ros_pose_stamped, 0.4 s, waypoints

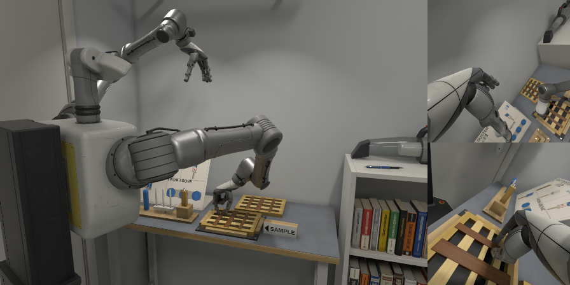R 620 -12 41, -6 1 -100, -36 93 3, 5, tips 16 35 134, 17 67 136, 7 47 77, -11 43 69. L 570 70 611, 0 0 -100, -100 0 0, 104, tips 9 10 133, 25 -112 135, 6 -113 135, -11 -113 131. Base. Camera -347 -801 602, 74 64 -20, 65 -76 -1
right_pose: {position: {x: 0.6199, y: -0.0117, z: 0.0413}, orientation: {x: 0.183, y: -0.983, z: -0.011, w: 0.028}}
right_gripper: {position: 0.0054}
right_thumb: {thumb_x: 0.0160, thumb_y: 0.0350, thumb_z: 0.1340}
right_index: {index_x: 0.0169, index_y: 0.0666, index_z: 0.1355}
right_middle: {middle_x: 0.0068, middle_y: 0.0466, middle_z: 0.0769}
right_ring: {ring_x: -0.0107, ring_y: 0.0432, ring_z: 0.0685}
left_pose: {position: {x: 0.5698, y: 0.0705, z: 0.6108}, orientation: {x: 0.707, y: -0.707, z: -0.001, w: 0.000}}
left_gripper: {position: 0.1037}
left_thumb: {thumb_x: 0.0088, thumb_y: 0.0100, thumb_z: 0.1331}
left_index: {index_x: 0.0249, index_y: -0.1124, index_z: 0.1349}
left_middle: {middle_x: 0.0065, middle_y: -0.1126, middle_z: 0.1353}
left_ring: {ring_x: -0.0113, ring_y: -0.1132, ring_z: 0.1313}
base: {forward: 0.0000, left: 0.0000, turn_left: 0.000}

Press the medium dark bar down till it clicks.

right_pose: {position: {x: 0.6191, y: -0.0119, z: 0.0433}, orientation: {x: 0.183, y: -0.983, z: -0.011, w: 0.029}}
right_gripper: {position: 0.0000}
right_thumb: {thumb_x: 0.0173, thumb_y: 0.0421, thumb_z: 0.1346}
right_index: {index_x: 0.0180, index_y: 0.0570, index_z: 0.1360}
right_middle: {middle_x: 0.0065, middle_y: 0.0472, middle_z: 0.0799}
right_ring: {ring_x: -0.0108, ring_y: 0.0432, ring_z: 0.0714}
left_pose: {position: {x: 0.5698, y: 0.0705, z: 0.6107}, orientation: {x: 0.707, y: -0.707, z: -0.001, w: 0.001}}
base: {forward: -0.0002, left: 0.0000, turn_left: 0.000}
